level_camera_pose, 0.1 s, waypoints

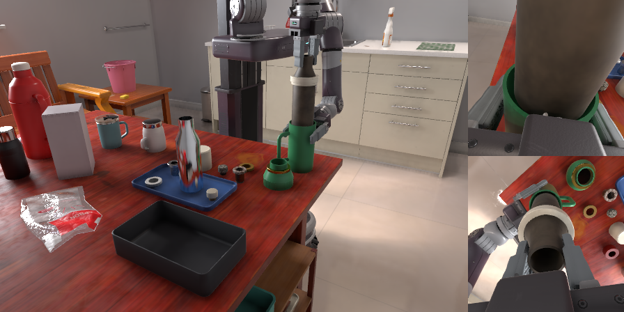R 204 166 1019, 0 100 1, -85 1 -52, 42. L 195 390 1005, -63 21 -74, -76 0 65, 87. Base. Camera 1252, -1 41 91, 100 3 0
R551541505500600501415501448042 L549597501437521426424500565087 B500500500

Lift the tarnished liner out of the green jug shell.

R547531497501600501410501456036 L549598501436521426425499566073
